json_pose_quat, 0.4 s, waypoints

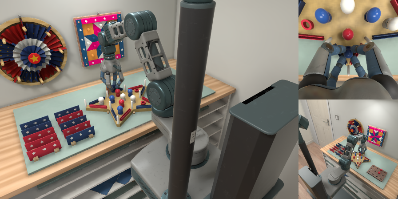R 637 -4 66, 0 0 -100, 73 68 0, 25, tips 0 -22 158, 23 0 158, 0 23 158, -23 0 158. Base. Camera -294 425 630, 68 -49 -55, -59 -81 -1
{"arm": {"position": [0.637, -0.004, 0.066], "rotation": [0.000, -0.398, -0.917, 0.000], "gripper": 0.025, "thumb": [0.000, -0.022, 0.158], "index": [0.023, 0.000, 0.158], "middle": [0.000, 0.023, 0.158], "ring": [-0.023, 0.000, 0.158]}, "base": [0.000, 0.000, 0.000]}

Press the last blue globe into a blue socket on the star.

{"arm": {"position": [0.637, -0.004, 0.055], "gripper": 0.006, "thumb": [0.000, -0.003, 0.148], "index": [-0.002, 0.000, 0.144], "middle": [0.000, -0.003, 0.143], "ring": [0.003, 0.000, 0.143]}}
